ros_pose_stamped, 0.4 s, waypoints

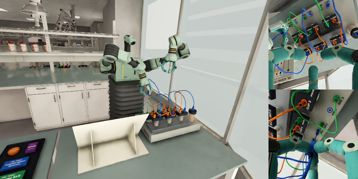R 352 78 263, 22 30 -93, -97 17 -17, 8, tips 0 -14 131, 9 5 132, -11 6 132. L 404 209 451, 0 -9 -100, -4 100 -9, 30, tips 0 23 133, 20 -12 132, -20 -11 132. Base. Camera 1238 -442 658, -86 38 -33, 39 92 4
right_pose: {position: {x: 0.3520, y: 0.0781, z: 0.2633}, orientation: {x: -0.642, y: 0.744, z: 0.043, w: 0.182}}
right_gripper: {position: 0.0081}
right_thumb: {thumb_x: 0.0000, thumb_y: -0.0138, thumb_z: 0.1313}
right_index: {index_x: 0.0087, index_y: 0.0051, index_z: 0.1321}
right_middle: {middle_x: -0.0108, middle_y: 0.0059, middle_z: 0.1320}
left_pose: {position: {x: 0.4043, y: 0.2092, z: 0.4514}, orientation: {x: 0.018, y: -0.999, z: 0.043, w: 0.001}}
left_gripper: {position: 0.0298}
left_thumb: {thumb_x: 0.0000, thumb_y: 0.0228, thumb_z: 0.1328}
left_index: {index_x: 0.0200, index_y: -0.0117, index_z: 0.1324}
left_middle: {middle_x: -0.0197, middle_y: -0.0112, middle_z: 0.1323}
base: {forward: 0.0000, left: 0.0000, turn_left: 0.000}

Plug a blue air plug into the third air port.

right_pose: {position: {x: 0.3266, y: 0.0565, z: 0.1426}, orientation: {x: -0.502, y: 0.862, z: -0.023, w: 0.068}}
right_gripper: {position: 0.0000}
right_thumb: {thumb_x: 0.0000, thumb_y: -0.0047, thumb_z: 0.1261}
right_index: {index_x: -0.0067, index_y: -0.0025, index_z: 0.1187}
right_middle: {middle_x: 0.0062, middle_y: -0.0030, middle_z: 0.1180}
left_pose: {position: {x: 0.4041, y: 0.2099, z: 0.4510}, orientation: {x: 0.018, y: -0.999, z: 0.043, w: 0.001}}
left_gripper: {position: 0.0300}
left_thumb: {thumb_x: 0.0000, thumb_y: 0.0229, thumb_z: 0.1322}
left_index: {index_x: 0.0195, index_y: -0.0113, index_z: 0.1320}
left_middle: {middle_x: -0.0192, middle_y: -0.0112, middle_z: 0.1319}
base: {forward: 0.0000, left: -0.0001, turn_left: 0.000}
